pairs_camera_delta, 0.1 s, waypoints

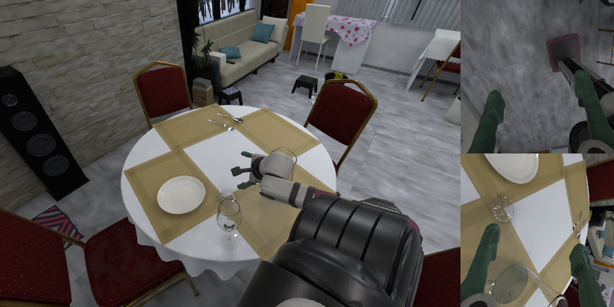R 48 58 803, -38 11 92, 13 -98 17, 100. L -346 269 -11, 0 74 67, 58 -55 60, 100. Camera 794, 0 -74 -67

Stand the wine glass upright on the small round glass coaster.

R: position x=+27 y=+42 z=-33 rotation rx=-8.5 ry=+3.6 rz=-0.7 | L: position x=+0 y=+1 z=+0
